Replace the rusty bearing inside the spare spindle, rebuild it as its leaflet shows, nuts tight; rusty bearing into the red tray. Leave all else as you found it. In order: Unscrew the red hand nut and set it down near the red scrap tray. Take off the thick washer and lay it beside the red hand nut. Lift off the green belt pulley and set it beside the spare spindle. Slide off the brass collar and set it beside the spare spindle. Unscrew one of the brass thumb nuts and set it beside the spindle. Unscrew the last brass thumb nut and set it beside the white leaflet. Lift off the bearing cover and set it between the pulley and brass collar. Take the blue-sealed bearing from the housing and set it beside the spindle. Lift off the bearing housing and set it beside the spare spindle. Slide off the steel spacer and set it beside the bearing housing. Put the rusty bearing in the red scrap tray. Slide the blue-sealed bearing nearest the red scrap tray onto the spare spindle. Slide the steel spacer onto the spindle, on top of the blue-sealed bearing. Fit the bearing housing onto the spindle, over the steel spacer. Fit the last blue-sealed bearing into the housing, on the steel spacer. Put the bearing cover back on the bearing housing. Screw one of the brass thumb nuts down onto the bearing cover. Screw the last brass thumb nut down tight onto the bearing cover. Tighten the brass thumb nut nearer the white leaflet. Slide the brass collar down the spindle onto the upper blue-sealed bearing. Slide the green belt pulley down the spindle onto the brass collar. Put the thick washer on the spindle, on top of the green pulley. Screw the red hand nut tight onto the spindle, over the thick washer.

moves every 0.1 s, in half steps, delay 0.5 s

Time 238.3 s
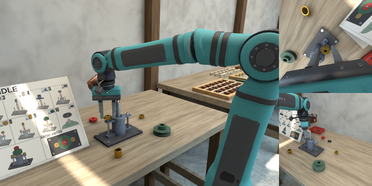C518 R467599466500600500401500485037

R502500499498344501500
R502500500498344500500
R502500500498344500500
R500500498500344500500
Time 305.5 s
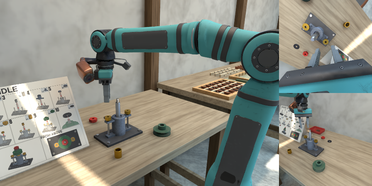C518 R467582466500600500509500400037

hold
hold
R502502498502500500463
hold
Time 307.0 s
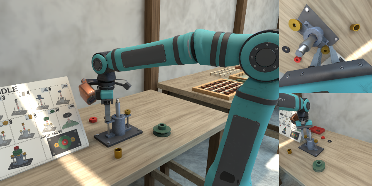C518 R466600466500600500512500401026

R501504499500586500500
hold
hold
hold
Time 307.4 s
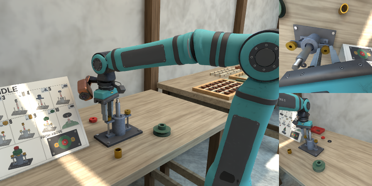C518 R466600466500600500445500416028

hold
R500502500500502500510
hold
hold
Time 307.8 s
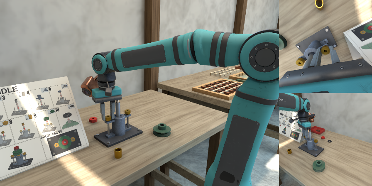C518 R467600466500600500409500458027

hold
R501478498
R501456498
R501430498
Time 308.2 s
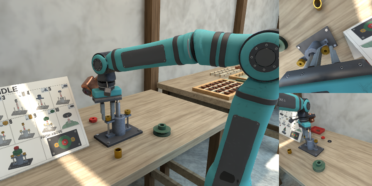C518 R467600466500600500408500460035

R503420497
R509430484500498500500
R515452465500496500506
R527486433500494500500
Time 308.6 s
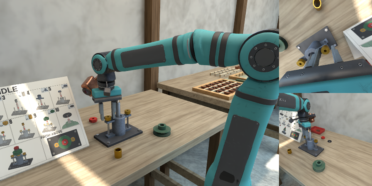C518 R466599466500600500408500460037

R538516403500490500500
R545542384500486500500
R548558381500484500500
R545570390500484500500
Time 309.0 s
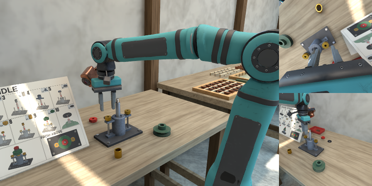C518 R467588465500600500408500460037

R540576406500486500500
R531578423500488500500
R525578441500490500500
R517572459
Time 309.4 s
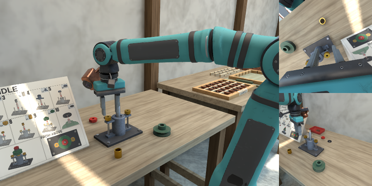C518 R472590452500600500410500455043

R511562474497494501500
R506542487
hold
R502510497500500500500
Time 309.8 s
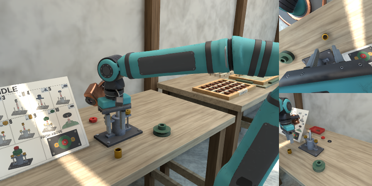C518 R478601438500600501414501449043

hold
hold
hold
hold
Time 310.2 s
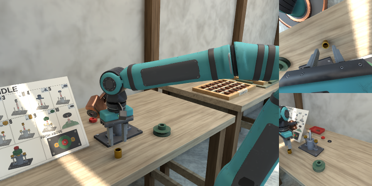C518 R479610434500600500416500446043

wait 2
R500516500
R500530500
R500544500
R500548500
R501546498
R501538498
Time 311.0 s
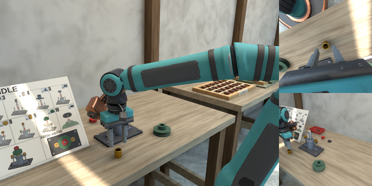C518 R479611434500600500416500446043

R501526498
R501516498499500502460
R500508500499500502460
R500502500500500500460
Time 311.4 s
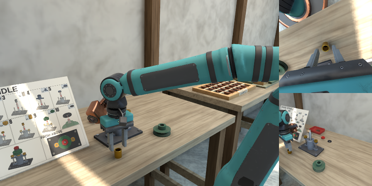C518 R479616434500600500416500446043

R500500500500500500472
hold
hold
hold
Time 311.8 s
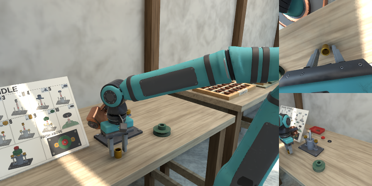C518 R479620434500600500416500446043

hold
R500478500
R500452504500498500500
R499412516500496500500
R498382529500494500500
R496362550500492500500
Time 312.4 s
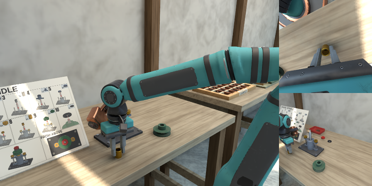C518 R479621434500600500416500446027

R496356569500490500500
R495360586501488498500
R493368598501486498500
R495382604501486498500
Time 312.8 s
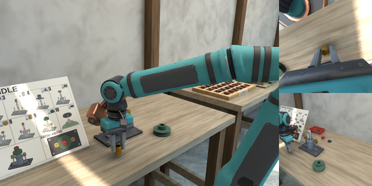C518 R479615434500600500416500446027

R493398607501488498500
R494418606501490498500
R493436602501492498500
R494458593501492498500
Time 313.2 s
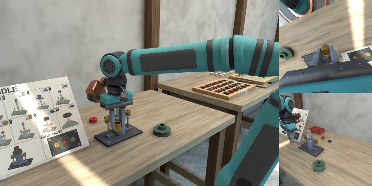C518 R479594443499600499419499442027

R495480581
R497502560
R499518541502498501500
R500520521
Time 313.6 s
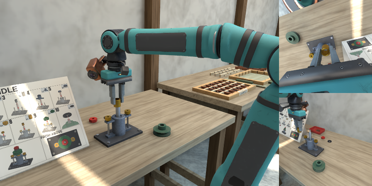C518 R477577459500600500423499437027

hold
hold
hold
hold
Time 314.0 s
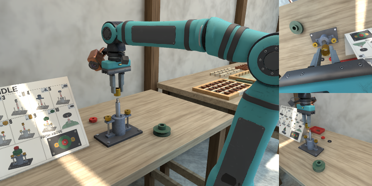C518 R477572472500600500425500434027

hold
hold
hold
hold
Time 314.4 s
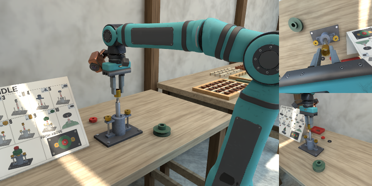C518 R476575474500600500425500434027

R501510499
R501522499
R501534499
R501542499
R501546499
R501552499
R501562499
R501574499
R501574499
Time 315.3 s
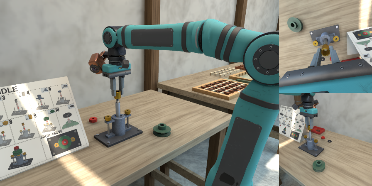C518 R476577474500600500425500434027

R501570499
R501556499500500500500
R501542499
R501528499
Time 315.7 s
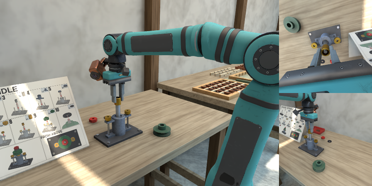C518 R476585474500600500425500434027

hold
hold
hold
R500502500500500500516
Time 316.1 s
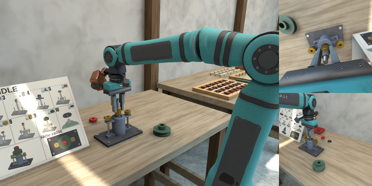C518 R476595474500600500425500434027

hold
hold
R501500499
hold
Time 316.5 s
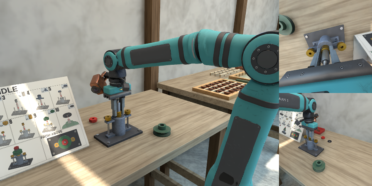C518 R476599474500600500425500434027

hold
R501474499
R501444499
R501404498
R503378500
R511382499
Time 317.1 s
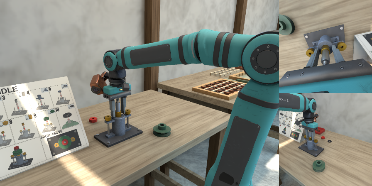C518 R476599475500600500425500434043

R528400501500500500510
R567436506
R607468512
R641504516
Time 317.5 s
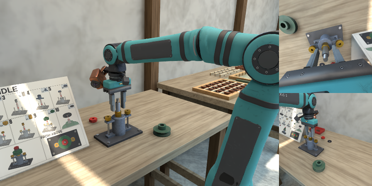C518 R476590474500600500425500434043

R661532518
R664560518
R658580518
R638596516
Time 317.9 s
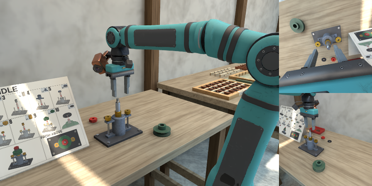C518 R481576475500600500425500434053

R617604513
R587608508
R561606506
R536594502
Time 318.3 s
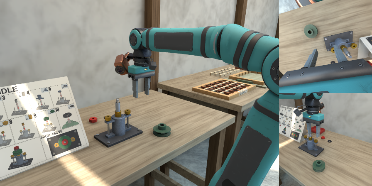C518 R504580478499600500425499434053

R520580502
R508554499
hold
hold
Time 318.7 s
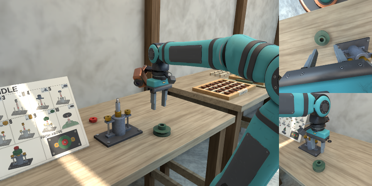C518 R521595480499600500425499434053

hold
hold
hold
hold
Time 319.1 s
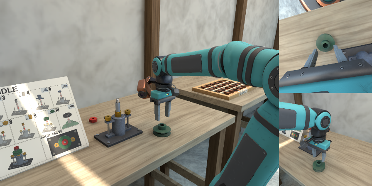C518 R525606480500600500425500434053

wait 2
R500514500
R500530500
R500544500
R500550500
R500546500
R500538500
R501526499
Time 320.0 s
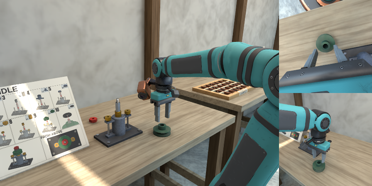C518 R525607480500600500425500434053

R501514499500500500460
R501506499500500500460
R500502500500500500460
R500502500500500500490
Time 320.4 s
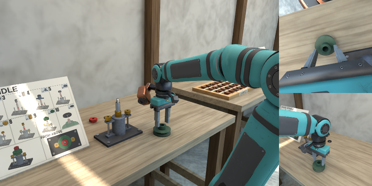C518 R525614481500600500425500434053

R500502500500500500490
R500502500500500500490
hold
hold
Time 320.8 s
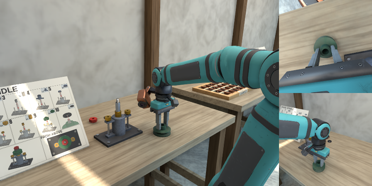C518 R525617481500600500425500434036

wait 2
R500476500
R498448499
R489404498
R474368496
R448348492
R424342489
R400350487
R381362486
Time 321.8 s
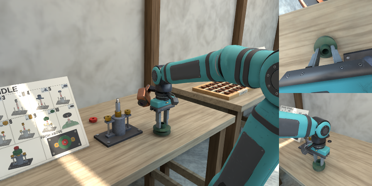C518 R525614481500600500425500434036

R370380484
R367396482
R368418480
R375436481
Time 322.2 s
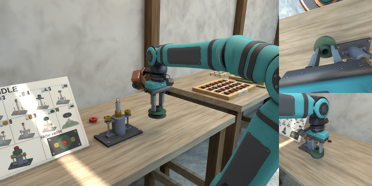C518 R517592480500600500425500434036

R387460483
R400480487
R424502489
R448518492
